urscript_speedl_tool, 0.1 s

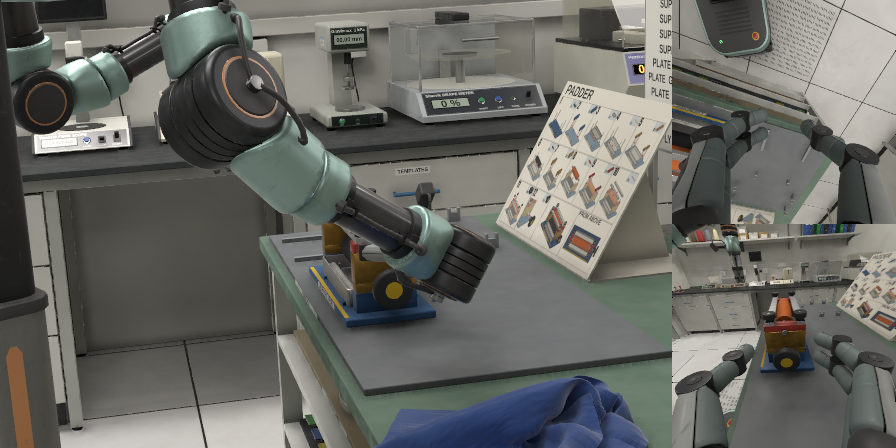R 67 362 1401, -19 15 97, 98 0 19, 66, tips 0 -42 146, 12 41 146, -12 41 147. L -217 315 1842, 0 100 0, -47 0 88, 36, tips 0 27 145, 12 -26 147, -12 -25 146. Base. Camera 1332, -1 23 97, 100 5 0

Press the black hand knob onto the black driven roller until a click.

speedl(in_tool([0.062, 0.002, -0.044, 0.00, 0.00, 0.00]), a=5) # right
rq_move(120) # right
set_thumb([0.000, 0.000, 0.000]) # right
set_index([0.000, 0.000, 0.000]) # right
set_middle([0.000, 0.000, 0.000]) # right
speedl(in_tool([-0.002, -0.003, 0.000, 0.00, 0.00, 0.00]), a=5) # left
rq_move(183) # left
set_thumb([0.000, 0.000, 0.000]) # left
set_index([0.000, 0.000, 0.000]) # left
set_middle([0.000, 0.000, 0.000]) # left
set_base([0.000, 0.000, 0.00])
